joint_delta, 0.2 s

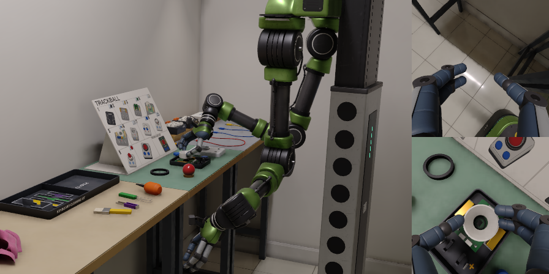R joints -21 8 106 49 -99 57, 518 72 843, 46 45 -76, 79 -61 11, 44, tips 0 -31 130, 12 28 130, -12 32 131. L joints 93 -11 97 49 -101 28, 211 552 659, 44 37 -82, 64 -77 0, 44, tips 0 31 145, 12 -30 147, -12 -30 146. Torso joints 540. Base. Camera -529 1839 1379, 46 -86 -22, -88 -48 2

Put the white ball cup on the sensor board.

R499499497499503498485t500503499i500500500m500496499 L500500500500500500501t500500500i500500500m500500500 B500500500
